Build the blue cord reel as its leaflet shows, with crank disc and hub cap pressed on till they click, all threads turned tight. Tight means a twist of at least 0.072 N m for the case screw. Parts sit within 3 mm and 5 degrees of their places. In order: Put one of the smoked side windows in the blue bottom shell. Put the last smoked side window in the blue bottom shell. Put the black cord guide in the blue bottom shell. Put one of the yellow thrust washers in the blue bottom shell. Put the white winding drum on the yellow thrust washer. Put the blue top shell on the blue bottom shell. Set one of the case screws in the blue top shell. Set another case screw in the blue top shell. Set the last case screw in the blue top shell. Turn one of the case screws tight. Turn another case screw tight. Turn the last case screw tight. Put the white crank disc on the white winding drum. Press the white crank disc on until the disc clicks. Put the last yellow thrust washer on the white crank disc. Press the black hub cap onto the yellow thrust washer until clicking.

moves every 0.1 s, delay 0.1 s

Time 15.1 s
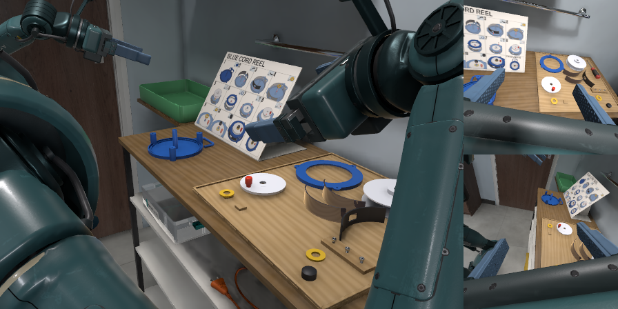C522 R517532364458536583571457555110e513571278 L451537477587538533535501406110e336548469

hold
R500497500 L500498500
R500491500e500491500 L500491500e500491500
R500483500e500483500 L500483500e500482500
R500477500e501477500 L500476500e502479501
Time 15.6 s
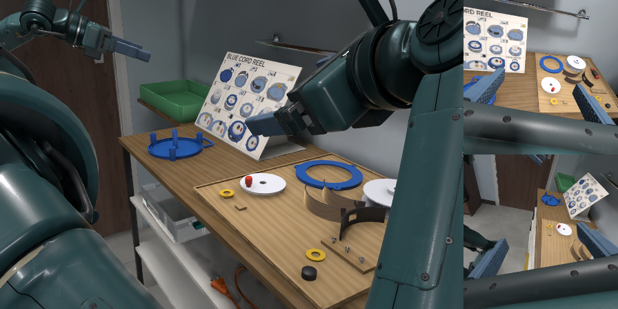C522 R517528364458536583571457555110e513567278 L451533477587538533535501406110e336544469

R500475500e502476500 L500475500e504481502
R500477500e501477500 L500477500e503481502
R500480500e500480500 L500480500e501481500
R500480500e499480500 L500480500e500480500
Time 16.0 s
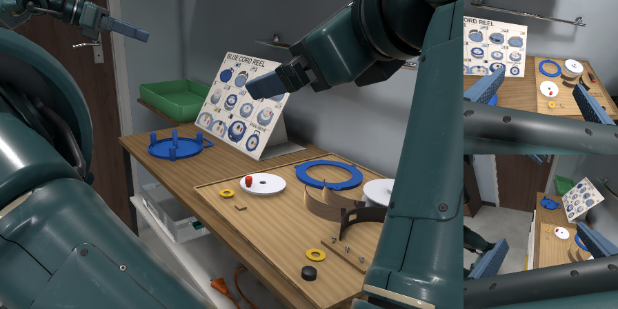C522 R517519364458536583571457555110e514558278 L451523477587538533535501406110e337536469

R500480500e499480500 L500480500e499477499
R500484500e498483500 L500484500e496476498
R500492500e498491500 L500492500e497485498
Le499495499
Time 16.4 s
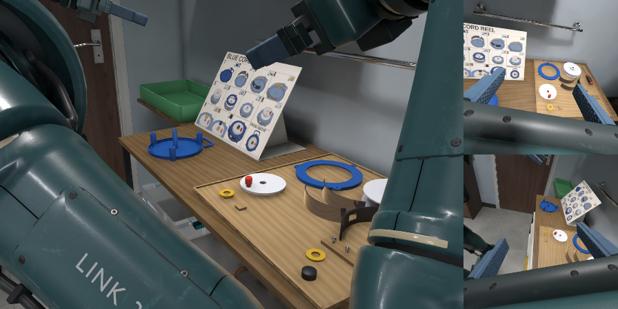C522 R517512364458536583571457555110e514552278 L451517477587538533535501406110e337529469

hold
hold
hold
hold
B502503503
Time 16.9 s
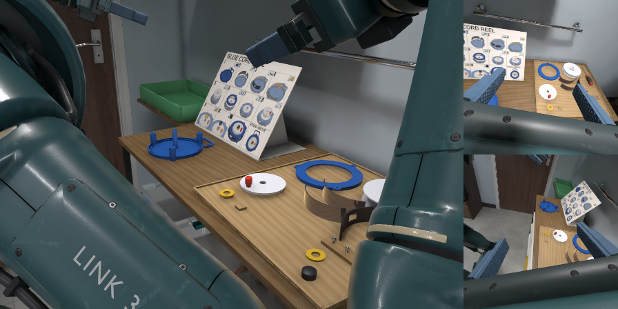C522 R517512364458536583571457555110e513551278 L451517477587538533535501406110e336528469

B504507508
B507512512
B509516516
B511520520
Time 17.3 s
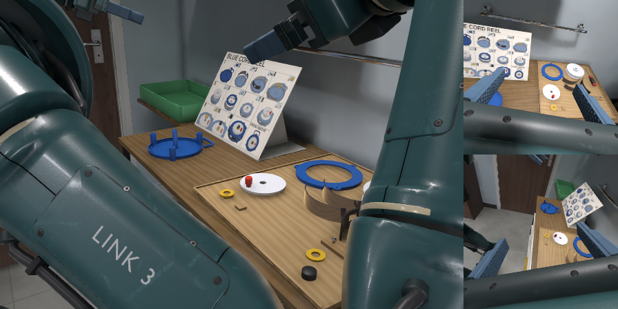C522 R515512370456536582570457557110e514551283 L447517482586538535537501407110e333528470

B513523524
B516527527
B517530531
B518533534
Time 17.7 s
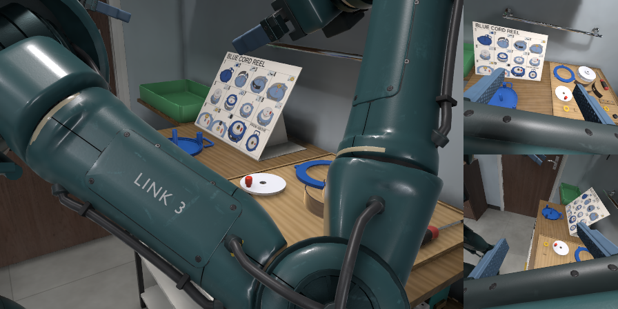C522 R511512390450536579566457562110e516551301 L435517496583538541544501410110e323528476

B519535536
L500500500 B521537537
B522539539
B522540541
